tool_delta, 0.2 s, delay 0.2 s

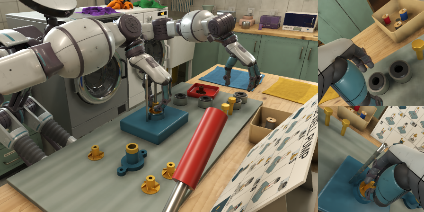R -9 373 788, -6 100 4, 82 7 -56, 8, tips 20 44 152, 33 72 153, 9 73 154. L 338 384 1012, -1 100 0, -81 0 58, 75, tips 21 -10 153, 33 -105 155, 9 -106 154. Camera 1374, 1 44 90, 100 -1 0

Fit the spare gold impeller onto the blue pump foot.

R500501516502500500492t503523491i498491497m499489495 L498488510501499500501t500500500i500500500m500500500
